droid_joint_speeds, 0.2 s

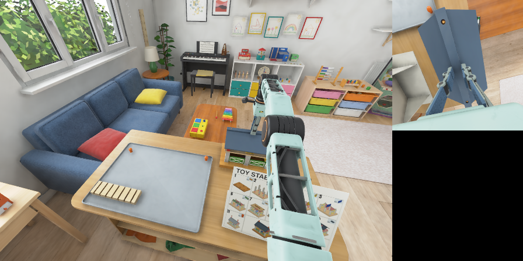R joints 0 70 -3 25 3 84 89, 740 -8 258, 3 -1 -100, 100 -1 3, 23. Torso joints 443. Base. Camera 4 154 810, 75 17 -63, 22 -98 0

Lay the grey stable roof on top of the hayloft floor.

[0.01, 0.08, 0.01, -0.08, 0.01, 0.01, -0.01, 0.90, 0.000, 0.000, 0.000, 0.00]
